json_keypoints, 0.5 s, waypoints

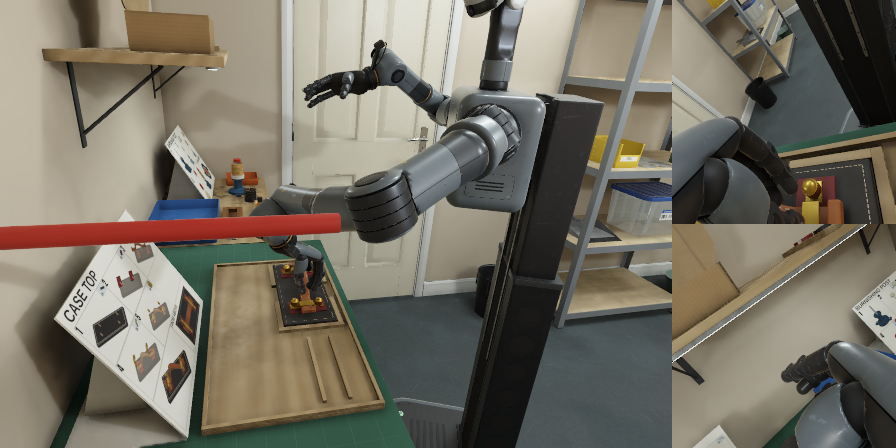R 461 -118 1330, 35 85 -40, 91 -40 -5, 96, tips 17 -13 122, 29 106 123, 6 107 125, -18 107 121. L 428 171 901, -1 2 -100, 58 81 1, 13, tips 17 -32 124, 25 -62 125, 6 -62 124, -13 -40 67. Base. Camera 218 1036 1440, 15 -91 -38, -98 -19 5
{"right": {"points": [419.2, -219.8, 1377.3, 408.3, -94.7, 1332.6, 514.3, -141.4, 1326.7], "thumb": [16.8, -12.7, 121.9], "index": [29.1, 105.9, 123.5], "middle": [5.6, 107.0, 124.6], "ring": [-18.0, 106.8, 121.1]}, "left": {"points": [428.7, 169.2, 1021.4, 437.4, 184.7, 901.5, 417.9, 157.7, 901.3], "thumb": [16.8, -32.1, 123.6], "index": [24.9, -62.1, 124.5], "middle": [5.6, -61.7, 124.5], "ring": [-13.1, -40.2, 66.7]}, "base": [0.0, 0.0, 0.000]}

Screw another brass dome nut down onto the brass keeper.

{"right": {"points": [419.0, -220.0, 1377.5, 408.3, -95.0, 1332.7, 514.2, -141.8, 1326.8]}, "left": {"points": [440.2, 176.8, 1018.2, 434.7, 194.5, 898.5, 443.9, 162.7, 898.0], "thumb": [16.9, -32.6, 123.6], "index": [24.9, -62.8, 124.6], "middle": [5.6, -62.1, 124.5], "ring": [-13.2, -40.3, 66.2]}}
